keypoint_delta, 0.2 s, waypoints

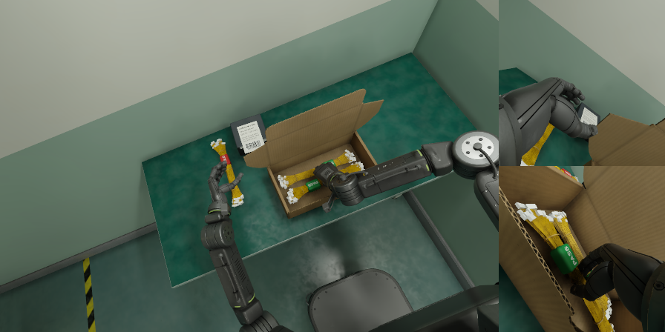R 116 965 344, 15 98 14, -61 -2 80, 27, tips 10 18 104, 17 60 106, 4 57 106, -10 51 102, -23 53 91. L -170 799 330, 59 22 78, 80 0 -60, 50, tips 13 -8 105, 18 -71 105, 3 -71 105, -11 -70 102, -23 -73 92. Base. Camera 1002, -13 91 39, 99 14 0

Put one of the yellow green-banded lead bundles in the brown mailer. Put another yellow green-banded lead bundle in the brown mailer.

R502516497490499512508500488t503534487i500482495m501486494r500498499 L500500500497501503504501497t500500500i500500500m500500500r500500500 B500500500
